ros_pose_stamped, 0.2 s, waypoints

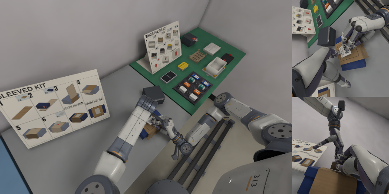R 462 -184 98, 96 17 -23, 26 -17 95, 0, tips 15 36 124, 21 48 125, 4 50 125, -13 47 122, -27 49 109. L 512 -135 116, 14 32 -94, -12 95 30, 96, tips 15 12 123, 21 -104 125, 4 -107 125, -12 -107 122, -28 -103 103. Base. Camera 358 177 789, 28 -53 -80, -77 -62 15
right_pose: {position: {x: 0.4618, y: -0.1838, z: 0.0976}, orientation: {x: 0.565, y: 0.543, z: 0.515, w: 0.348}}
right_gripper: {position: 0.0000}
right_thumb: {thumb_x: 0.0151, thumb_y: 0.0359, thumb_z: 0.1237}
right_index: {index_x: 0.0206, index_y: 0.0480, index_z: 0.1248}
right_middle: {middle_x: 0.0035, middle_y: 0.0504, middle_z: 0.1251}
right_ring: {ring_x: -0.0127, ring_y: 0.0471, ring_z: 0.1217}
right_little: {little_x: -0.0274, little_y: 0.0492, little_z: 0.1094}
left_pose: {position: {x: 0.5121, y: -0.1347, z: 0.1158}, orientation: {x: -0.048, y: 0.983, z: 0.157, w: 0.079}}
left_gripper: {position: 0.0960}
left_thumb: {thumb_x: 0.0148, thumb_y: 0.0120, thumb_z: 0.1230}
left_index: {index_x: 0.0208, index_y: -0.1045, index_z: 0.1246}
left_middle: {middle_x: 0.0039, middle_y: -0.1071, middle_z: 0.1247}
left_ring: {ring_x: -0.0125, ring_y: -0.1070, ring_z: 0.1217}
left_little: {little_x: -0.0278, little_y: -0.1033, little_z: 0.1028}
base: {forward: 0.0000, left: 0.0000, turn_left: 0.000}

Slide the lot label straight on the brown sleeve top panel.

right_pose: {position: {x: 0.4618, y: -0.1839, z: 0.0946}, orientation: {x: 0.565, y: 0.540, z: 0.519, w: 0.347}}
right_gripper: {position: 0.0004}
right_thumb: {thumb_x: 0.0154, thumb_y: 0.0389, thumb_z: 0.1225}
right_index: {index_x: 0.0210, index_y: 0.0459, index_z: 0.1238}
right_middle: {middle_x: 0.0038, middle_y: 0.0497, middle_z: 0.1240}
right_ring: {ring_x: -0.0126, ring_y: 0.0470, ring_z: 0.1217}
right_little: {little_x: -0.0274, little_y: 0.0497, little_z: 0.1095}
left_pose: {position: {x: 0.5102, y: -0.1382, z: 0.1048}, orientation: {x: -0.048, y: 0.983, z: 0.157, w: 0.079}}
left_thumb: {thumb_x: 0.0147, thumb_y: 0.0115, thumb_z: 0.1230}
left_index: {index_x: 0.0209, index_y: -0.1057, index_z: 0.1243}
left_middle: {middle_x: 0.0039, middle_y: -0.1069, middle_z: 0.1248}
left_ring: {ring_x: -0.0125, ring_y: -0.1069, ring_z: 0.1219}
left_little: {little_x: -0.0282, little_y: -0.1049, little_z: 0.1026}
base: {forward: 0.0000, left: 0.0001, turn_left: 0.000}
